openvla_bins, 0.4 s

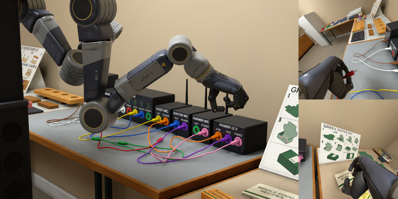R 227 36 1296, 16 91 37, 99 -13 -10, 12, tips 17 28 106, 17 66 107, 6 43 74, -10 40 66, -21 39 60. L -226 -87 1846, 8 92 39, 94 6 -34, 0, tips 18 -36 106, 18 -57 109, 7 -45 63, -10 -42 56, -22 -42 51. Base. Camera 504, 0 -98 -20

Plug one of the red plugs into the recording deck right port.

128 128 128 128 128 128 33 128 128 128 128 128 128 128 128 128 128 128 128 128 128 128 82 82 162 129 135 131 0 128 128 128 128 128 128 128 128 128 128 128 128 128 128 128 128 128 128
